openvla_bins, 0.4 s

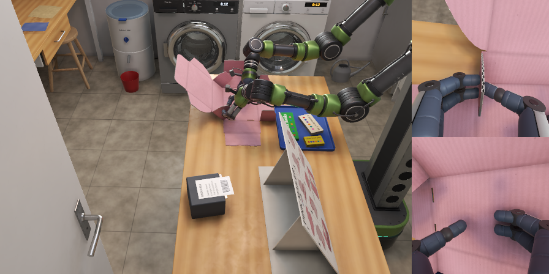R 153 -154 1623, -24 88 41, -6 -43 90, 39, tips 0 -29 129, 12 28 130, -12 27 129. L 77 -99 1520, -58 53 62, 8 -73 68, 0, tips 0 8 129, 12 -7 130, -12 -7 131. Base. Camera 1025, 0 -72 -69

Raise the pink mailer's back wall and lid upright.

128 128 128 128 128 128 100 128 128 128 128 128 128 128 128 128 143 138 137 121 128 130 0 128 128 129 128 128 128 128 128 128 128 128 128
